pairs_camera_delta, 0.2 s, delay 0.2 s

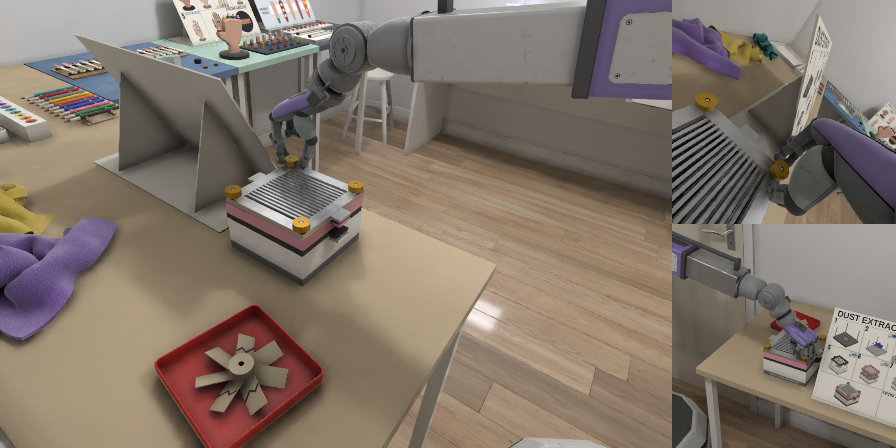R -80 -119 743, -4 81 58, -86 -32 39, 25, tips 15 25 122, 24 65 123, 6 66 123, -8 31 78, -18 32 70. Base. Camera 1216, 5 -81 -58

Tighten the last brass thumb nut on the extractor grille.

position x=+0 y=+1 z=+1 rotation rx=+0.2 ry=-0.2 rz=+0.0 grip=-10 thumb thumb_x=+0 thumb_y=+10 thumb_z=+0 index index_x=+0 index_y=+0 index_z=+0 middle middle_x=+0 middle_y=+0 middle_z=+0 ring ring_x=-1 ring_y=+0 ring_z=-1 little little_x=+0 little_y=+0 little_z=+0
